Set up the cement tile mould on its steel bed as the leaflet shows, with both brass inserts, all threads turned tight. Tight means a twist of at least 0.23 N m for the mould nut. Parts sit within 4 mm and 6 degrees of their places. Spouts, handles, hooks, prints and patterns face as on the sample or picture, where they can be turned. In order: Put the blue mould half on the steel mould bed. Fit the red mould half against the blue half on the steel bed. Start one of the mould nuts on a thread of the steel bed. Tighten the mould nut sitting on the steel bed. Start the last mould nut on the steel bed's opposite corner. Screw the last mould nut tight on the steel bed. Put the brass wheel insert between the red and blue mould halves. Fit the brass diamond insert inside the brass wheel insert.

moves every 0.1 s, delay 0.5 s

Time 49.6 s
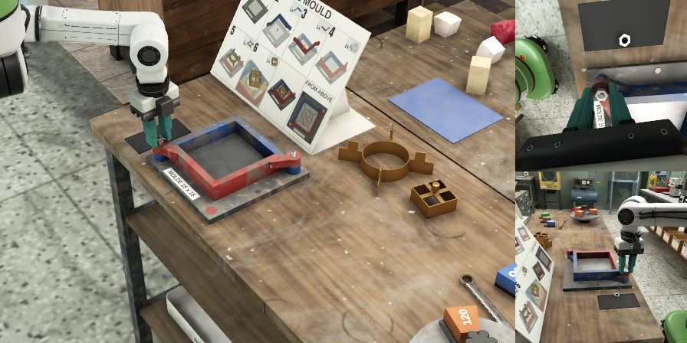C539 R443775616500600500561500579026e361704617

R500500500500444500500
R500500500500444500500
R500500499500444500500e502523487
R500500500500444500500
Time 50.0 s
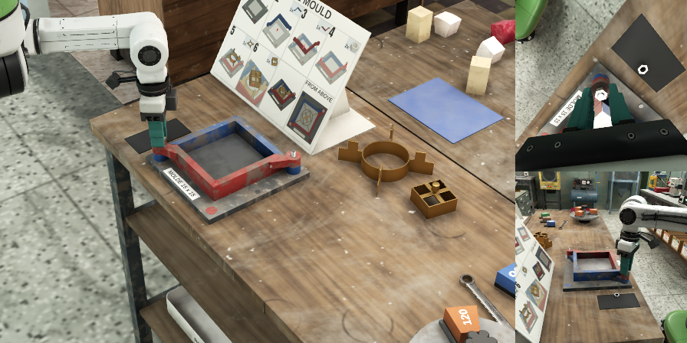C539 R443775616500600500485500599026e360713612

R500500500500443500500e503515491
R500500500500443500500e502509495
R500499500500444500500e501501499
R500499499500444500500e500498501
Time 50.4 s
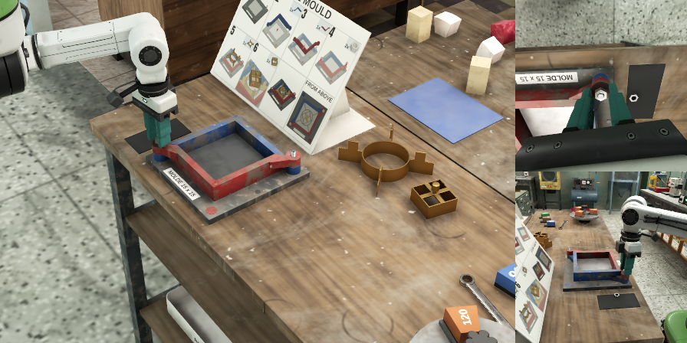C539 R443775616501600500418500558026e360722607

R500500500500444500500e500500500
R500500500500444500500e500501500
R500500500500447500500e501505497
R500499500500466500500
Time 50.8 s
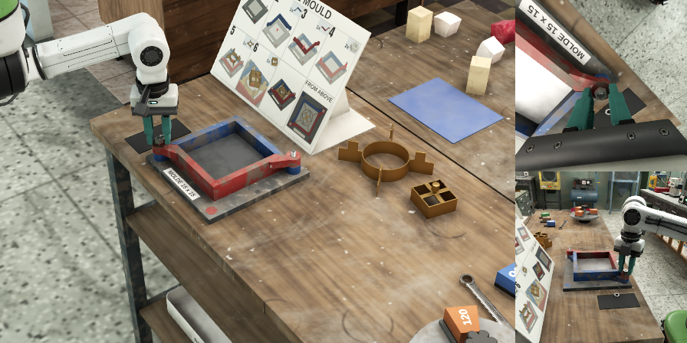C539 R443775616500600500402500481026e361727605

R500500499
R499500500500498500500
R499500500500500500474
hold
